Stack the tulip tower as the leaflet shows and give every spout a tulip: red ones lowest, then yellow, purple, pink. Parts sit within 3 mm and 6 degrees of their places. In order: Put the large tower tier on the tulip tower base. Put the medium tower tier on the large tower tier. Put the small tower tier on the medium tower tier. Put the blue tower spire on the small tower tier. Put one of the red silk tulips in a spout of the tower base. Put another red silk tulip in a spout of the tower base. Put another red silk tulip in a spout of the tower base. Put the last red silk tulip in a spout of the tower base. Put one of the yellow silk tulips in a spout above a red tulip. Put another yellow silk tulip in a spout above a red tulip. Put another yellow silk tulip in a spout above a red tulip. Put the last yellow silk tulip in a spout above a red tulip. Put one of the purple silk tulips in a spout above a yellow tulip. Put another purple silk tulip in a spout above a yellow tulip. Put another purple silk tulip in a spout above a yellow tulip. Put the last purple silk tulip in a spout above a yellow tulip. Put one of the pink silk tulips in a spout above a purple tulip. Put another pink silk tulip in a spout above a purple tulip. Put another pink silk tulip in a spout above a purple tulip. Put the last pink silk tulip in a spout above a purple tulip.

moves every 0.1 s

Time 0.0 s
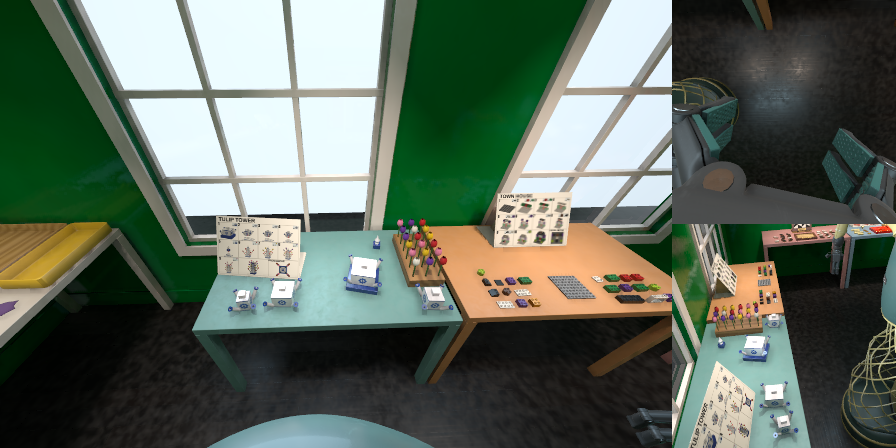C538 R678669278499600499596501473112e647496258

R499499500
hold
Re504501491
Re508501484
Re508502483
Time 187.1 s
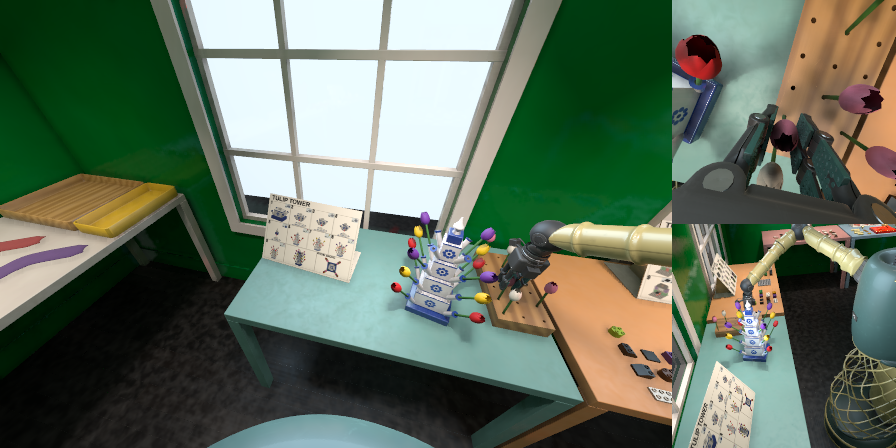C538 R648663378503599510597500477028e668542272

R499488500
R499476500
R499466500e501488489
R497461499e501487487
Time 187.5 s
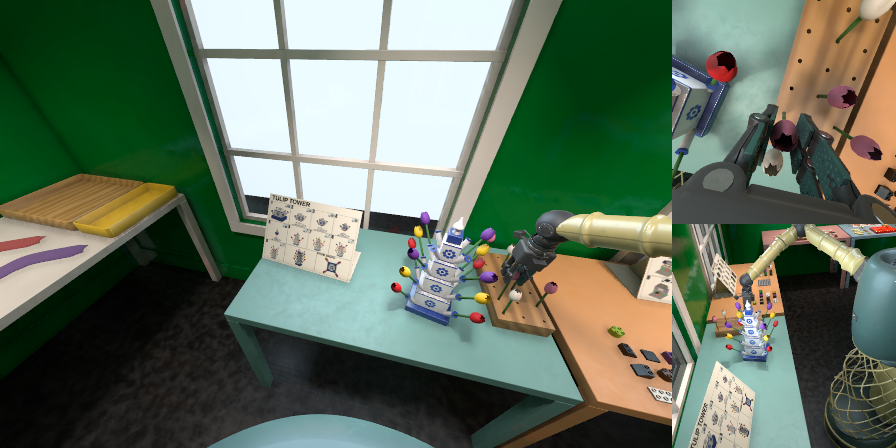C538 R648652378503599511597500477028e668538269

R488455498e498480487
R476450496500500498500e494474489
R465448494501500495500e489468492
R459450492502500493500e485464494
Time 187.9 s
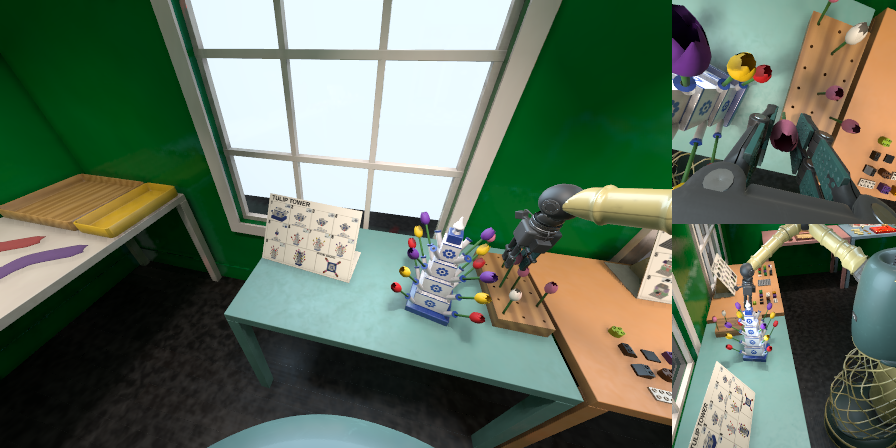C538 R637631376507599513597496477028e666528264

R456452492503499491500e481460497
R455455492504499490500e477459500
R454456491504500489500e473459502
R453456490504500488500e470459504
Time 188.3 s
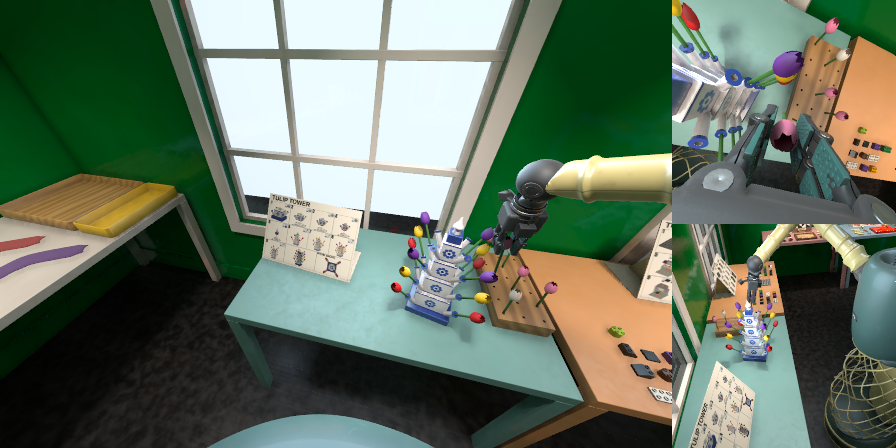C538 R618611372522596519596482477028e656510263

R451456491504499489500e466459505
R451458491504499489500e463459506
R451459491504500489500e459460507
R450460492504500489500e456461507
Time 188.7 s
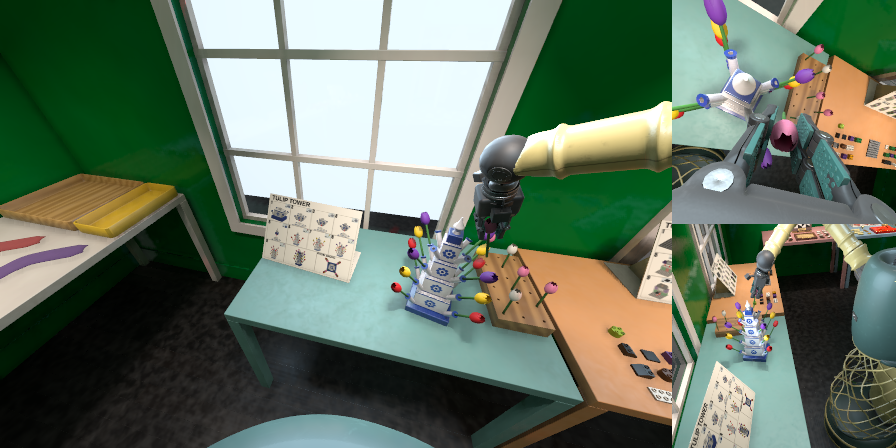C538 R597593368538589526592468476028e641493265

R448461493504499489500e452462508
R448463494503499489500e450465509
R446468495503500491500e449469511
R443474497503500493500e448474513
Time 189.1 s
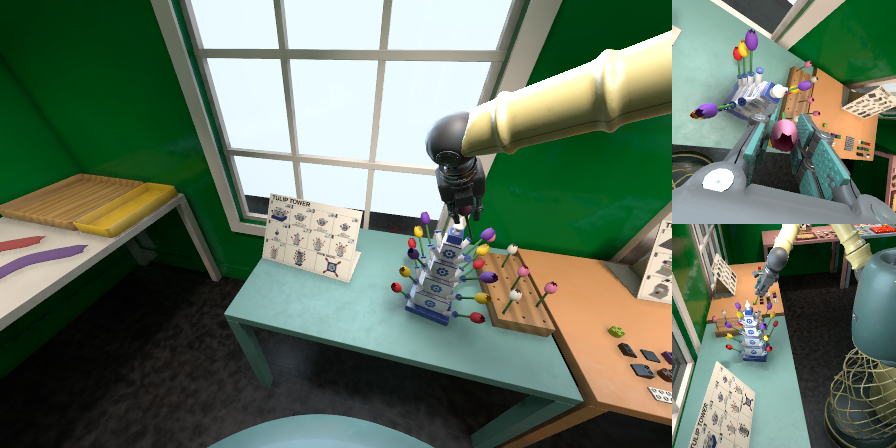C538 R574578366550581531586456474028e620477268

R441486501501500496500e450482520
R443499506500500498500e453490527
R454516510e461499532
R469528512e473507532
